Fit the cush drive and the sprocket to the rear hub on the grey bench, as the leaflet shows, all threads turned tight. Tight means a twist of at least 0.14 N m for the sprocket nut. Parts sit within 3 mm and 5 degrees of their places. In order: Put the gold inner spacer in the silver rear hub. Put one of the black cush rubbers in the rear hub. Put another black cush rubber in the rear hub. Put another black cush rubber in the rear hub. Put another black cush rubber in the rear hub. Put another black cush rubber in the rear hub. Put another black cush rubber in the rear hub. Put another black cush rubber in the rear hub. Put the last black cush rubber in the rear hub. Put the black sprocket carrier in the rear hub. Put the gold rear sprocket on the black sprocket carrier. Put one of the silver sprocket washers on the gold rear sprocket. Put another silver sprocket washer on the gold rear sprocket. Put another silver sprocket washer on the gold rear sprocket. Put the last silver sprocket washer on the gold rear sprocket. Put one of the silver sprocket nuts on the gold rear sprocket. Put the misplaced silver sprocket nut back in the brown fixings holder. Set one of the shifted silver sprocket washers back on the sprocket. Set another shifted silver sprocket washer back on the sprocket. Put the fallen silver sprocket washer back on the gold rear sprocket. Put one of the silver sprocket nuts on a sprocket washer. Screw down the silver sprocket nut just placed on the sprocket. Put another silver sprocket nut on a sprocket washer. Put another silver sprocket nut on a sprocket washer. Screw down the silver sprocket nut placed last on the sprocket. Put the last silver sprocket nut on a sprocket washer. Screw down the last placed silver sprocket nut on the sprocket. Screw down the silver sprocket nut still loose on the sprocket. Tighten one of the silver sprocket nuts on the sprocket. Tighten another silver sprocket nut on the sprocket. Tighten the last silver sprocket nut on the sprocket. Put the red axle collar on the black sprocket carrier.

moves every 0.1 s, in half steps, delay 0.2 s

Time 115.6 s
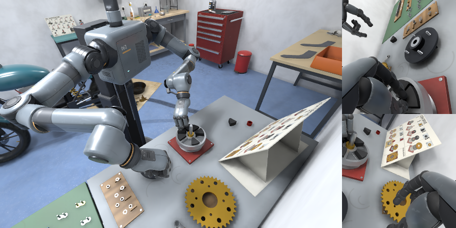C541 R479622316500600500597500523021t517521624i526572625m506544575r487540566e375577344 L503642386521597485529508595000t517463623i524445624m506456575r487460567e520602503

hold
hold
hold
hold
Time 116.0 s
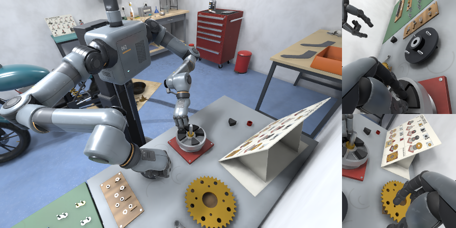C541 R479622316500600500597500523021t517521624i526572625m506544575r487540566e375577344 L503642387521597485529509595000t517463623i524444625m506456575r487460567e520602504

hold
L498490501t500505501i501495500
L498480501t500511500i501488499
L500484500t500516500i502484499
Lt500515500i502485500
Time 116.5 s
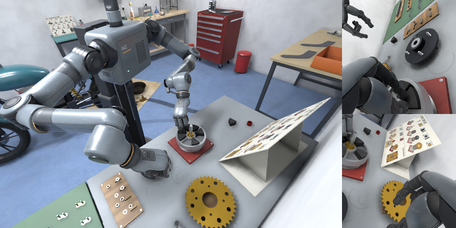C541 R479622316500600500597500523021t517521624i526572625m506544575r487540566e375577344 L503641387521597485529509595000t517465624i524442625m506456575r487460567e520602503

L502498501500502500500
hold
Li500499500
L498502501
